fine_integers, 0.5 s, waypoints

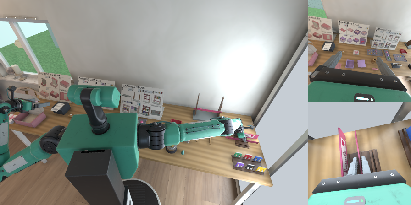R 326 -985 31, -14 -55 -82, -96 27 -1, 15. L 337 452 488, 80 -29 -53, -34 -94 0, 110. Base. Camera -413 -236 1096, 76 -2 -65, -3 -100 -2
32635,-98486,3125,15769,-20925,5079,1477,33658,45190,48825,25733,-4593,14240,11000,0,0,0

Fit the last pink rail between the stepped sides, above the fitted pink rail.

32655,-98451,3174,15776,-20922,5080,0,33668,45189,48824,25726,-4585,14243,11000,-1,1,3
